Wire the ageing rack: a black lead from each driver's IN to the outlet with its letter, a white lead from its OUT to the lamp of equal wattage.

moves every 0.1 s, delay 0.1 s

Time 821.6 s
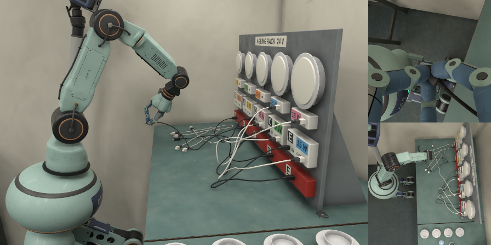C517 R459589555444578526576562481006t500492643i511504644m488505644e434487505

R525497512507526492500i478498487
R524496512507527493500
R524496513507528493500
R525497513506528494500
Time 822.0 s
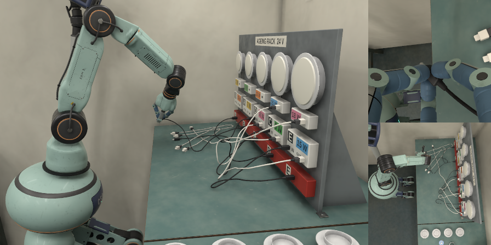C517 R472588563472578555568557454006t500491643i511505644m488505644e427484500

R525497513506528495500t500499501
R525497514506528495500
R526496515505529496500
R527496516504529497500
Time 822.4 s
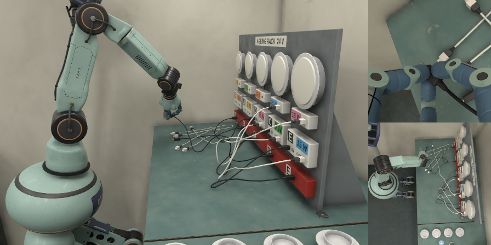C517 R484586570503574567547558434007t500491643i511505644m488505644e423482498

R528497516504529498500i478497487
R529496517504529499500
R529496517503529500500
R529496517502529502500
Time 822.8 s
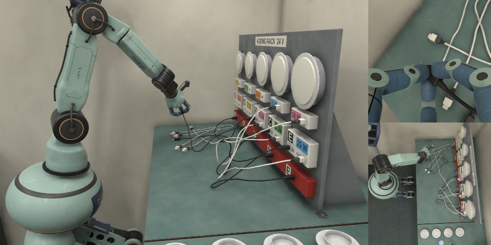C517 R497585577533571562516561422007t500491643i511505644m488505644e423482500

R528496516502527503500
R527496516503527502500
R528496517504527501500
R529495517505527501500
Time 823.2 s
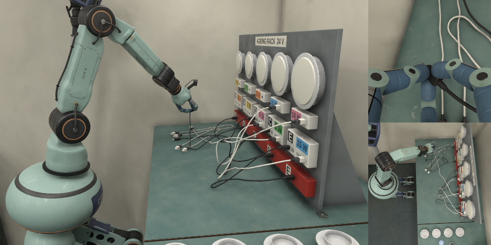C517 R510584584552571547481564425007t500491643i511505644m488505644e427485507

R530494517507528500500
R531494517507528500500
R532495517507528500500
R532496516507529501500
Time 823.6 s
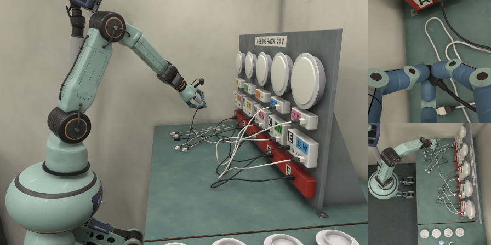C517 R524582590568568528452570446007t500491643i511505644m488505644e434490517

R532496515508529501500
R532497515508527501500
R533497514509526502500
R533497511509523501500
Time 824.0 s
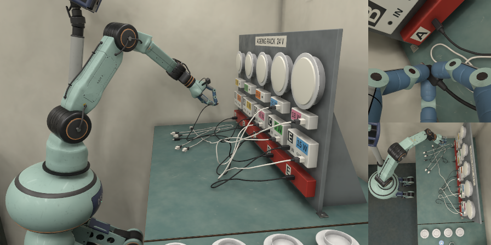C517 R538580596572569507434572480007t500491643i511505644m488505644e442500530

R534498509508517499500
R532499507506511498500
R526499504504506497500
R520499502502503497500
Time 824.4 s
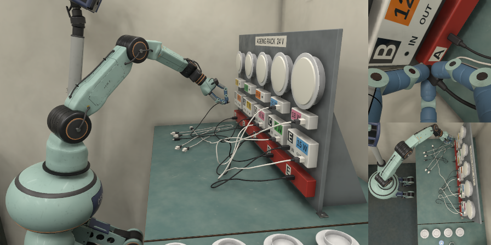C517 R550580600573568499432573499007t500491643i511505644m488505644e448509537

R511499501
hold
Rm522498488
hold
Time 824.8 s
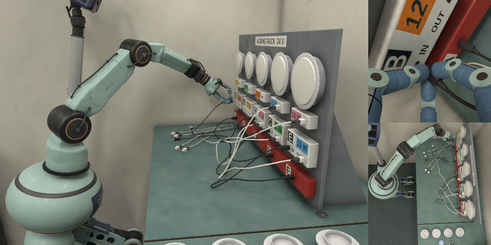C517 R554580600575567499433575501007t500491643i511505644m488505644e451513539

hold
R500501501
R500501502500499499500
R500501503
R500500502500499500500
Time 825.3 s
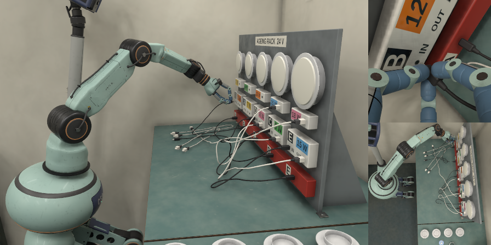C517 R554580601575566499434575500007t500491643i511505644m488505644e451513539

R502500501
R505500500
R505501500
R504501500
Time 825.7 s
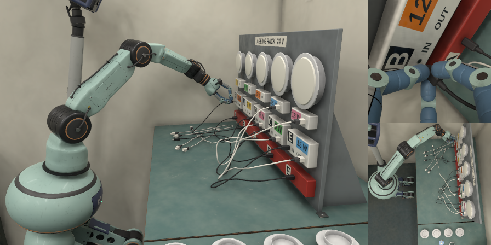C517 R555580601575566500434575500007t500491643i511505644m488505644e451514539

R503500500
R503500500
R503500500
Ri478497487
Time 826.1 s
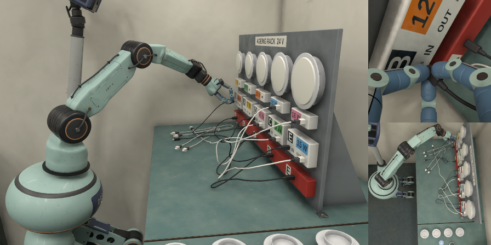C517 R556580601575566500434575500007t500491643i511505644m488505644e452515540

hold
hold
R504501500t500507496i469491477m530492478
R506501500t500509495i468490475m532490476
R507501500
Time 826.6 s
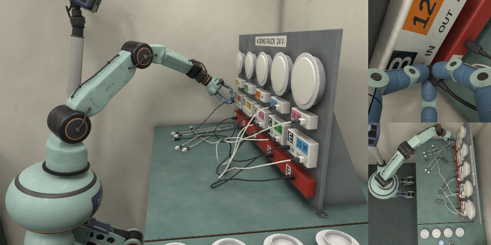C517 R557580601575566500434575500006t500492643i511505644m488506644e452515540

R508502500i469490476m531491478
R509503500i470491478m530492479
R509503500
R508503499t500506497
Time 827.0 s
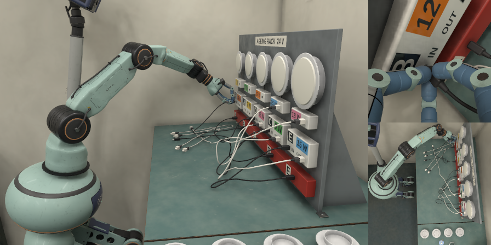C517 R558580602575566500434575500005t500494642i511506643m488506644e453517541

Rm530492478
Rt500505497
hold
Rt500504498i470491479m529492480
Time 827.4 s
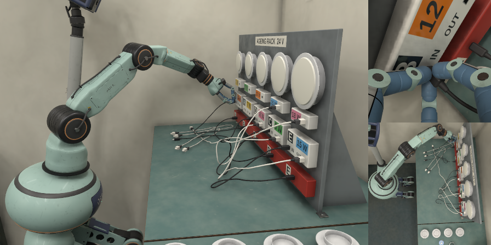C517 R558580602575566500434575500005t500494642i511506643m489506644e453517540

R504503500t500502499i472493481m528494482
R502502500t500501500i473493482m527494483
R500501500t500501500i473494483m526495484
R499501500t500499500i474495484m525496485
R499501500
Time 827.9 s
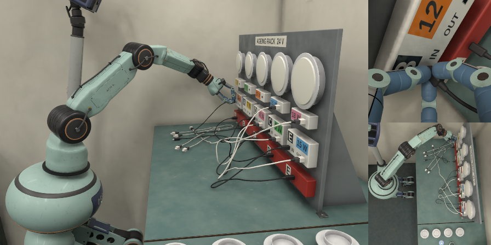C517 R558580602575566500434575500006t500493642i511506644m488506644e453516540

Ri475495484
Rm525497486
Ri475496485
Ri483493489m517494490
Ri493499497m507499497
R499500500t500499500i501501500m499501500
Rt500497500i502503500m498503500
Rt500495500i504503500m496503500
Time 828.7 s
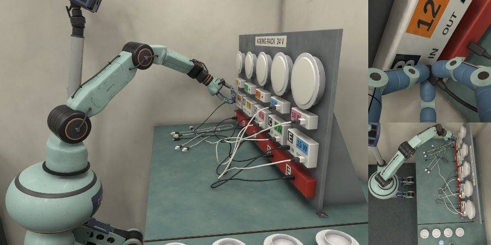C517 R558580601575566500434575500009t500491643i513505644m487505644e453516540

Rt500490502i506506501m494506501
Rt500490503i507506502m493506502
Rt500490504i505504502m496504502
Rt500489505
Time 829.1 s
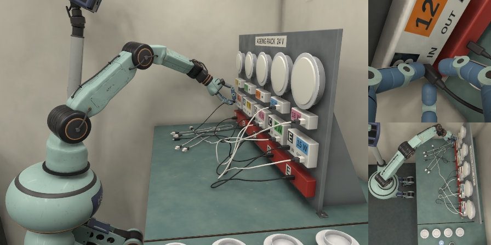C517 R557580602575566500434575500023t500485643i519510645m481511645e453516540

R501498500t500487505i501501501
R500497500t500486505
Rt500485505
Rt500484504
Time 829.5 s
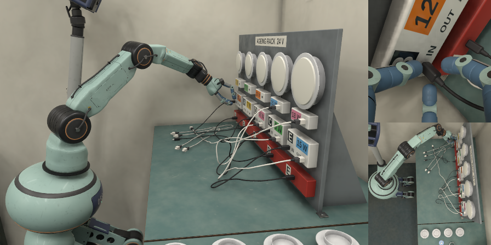C517 R557580602575566500434575500027t500482645i520512646m480512646e452515540

Rt500484504
Rt500483504
R502497500t500490504
R496492500501500500500t500500501i494497498m506497498
R489486499503502501500t500508497i486492493m514492493
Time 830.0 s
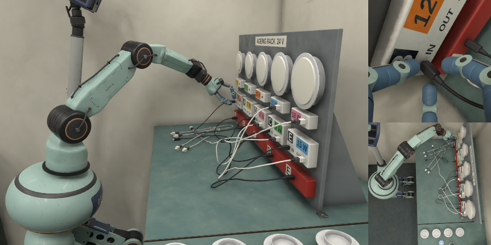C517 R555579602575566500434575500029t500477646i520511646m481511646e451514539

R479479498506506502500t500517492i478487488m521488488
R471475497509510504500t500517492i481489489m519489489
R466474494512515505500t500492504i509505506m491505506
R465476491514519506500t500488506
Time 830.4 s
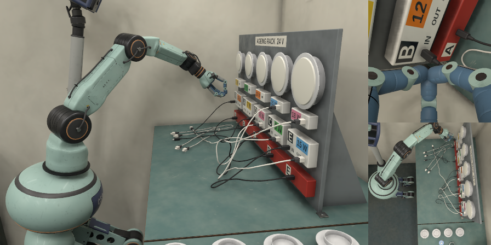C517 R546570600572570499431571515000t500491640i506502639m494502639e447507536

R467480488515522507500m488508507
R471485485515524507500t500496502
R474491483513525507500
R475494482512526508500i501501500
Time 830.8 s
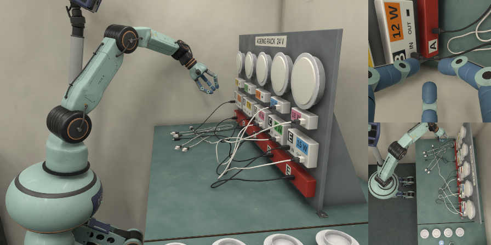C517 R531562593562578491438555556025t500479647i518510647m482510647e439498530

R477498480510526508500
R479501478508526508500
R479505476507527508500
R480508475506528508500
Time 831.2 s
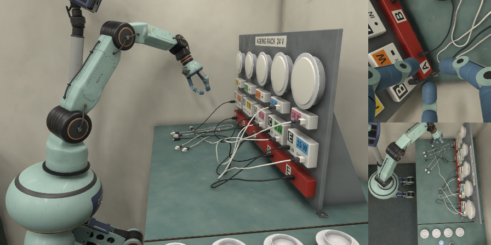C517 R522562584549586482457541580026t500479647i518510647m482510647e438496528

R481511474504528508500
R482514473502528509500
R483517472500527509500
R483519471498527509500
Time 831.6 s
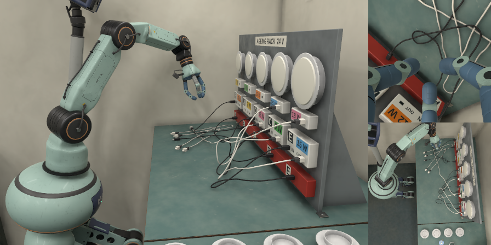C517 R512569570524592469494534594026t500479647i518510647m482510647e439496526

R483522471496527509500
R484526471494526509500
R485530471493525509500
R485532471491525510500
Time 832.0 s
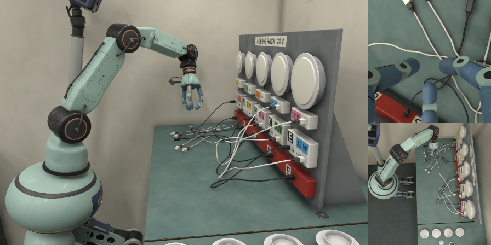C517 R505580556498590456527543587026t500479647i518510647m482510647e445500526

R485535472490523511500
R487536475490520510500
R489535479490515509500
R491532483492510508500
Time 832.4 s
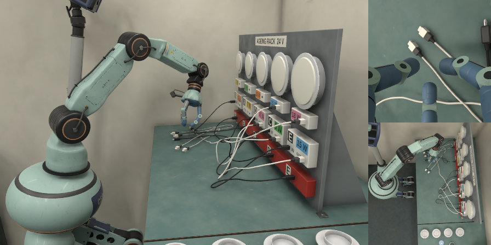C517 R498595545470580448543560567026t500479647i518510647m482510647e454509528

R494524489495505506500
R496518493497502504500
R498509497498500502500
R499503499499500501500
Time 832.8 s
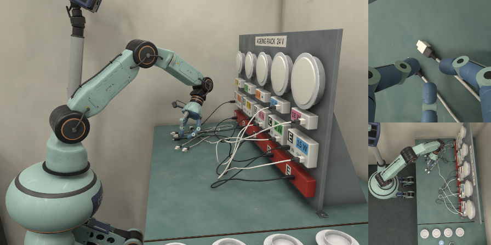C517 R496603541463575445542567562026t500479647i518510647m482510647e458514529

hold
hold
R497503496
R493506491500499500500
R490508487500498500500
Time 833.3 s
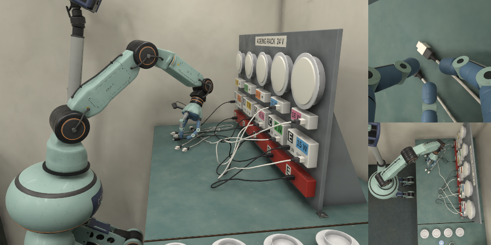C517 R496604540462574444542567561026t500479647i518510647m482510647e458514529

R489509486
R490509486
R492507488
R495506493
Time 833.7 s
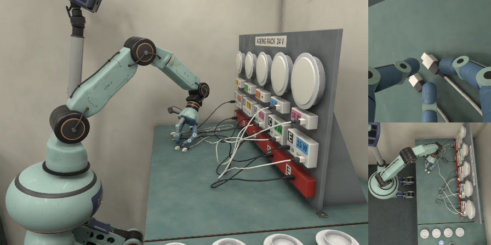C517 R491607534463574444541567562026t500479647i518510647m482510647e457511526

R497506497
R499506499
R500504500
R500502500
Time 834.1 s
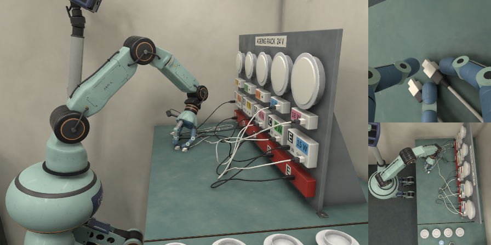C517 R490610532463574444541567562026t500479647i518510647m482510647e457510526

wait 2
R500501500t500503499i497499499m503499499
R500502500t500507497i492496496m509496496
R500503500t500512495i485492493m515492493
Rt500511495i486492493m514492493
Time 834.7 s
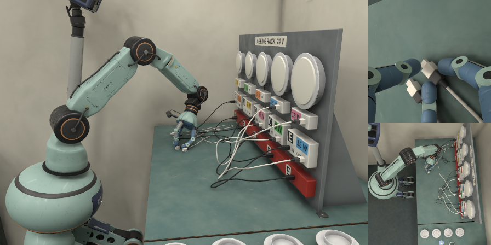C517 R490611532463574444541567562020t500481646i516509645m484509646e457511526

R500502500t500510496i485492492m515492492
R500502500t500504498i488496494m512496494
R500502500t500505498i484495491m516495491
R500502500
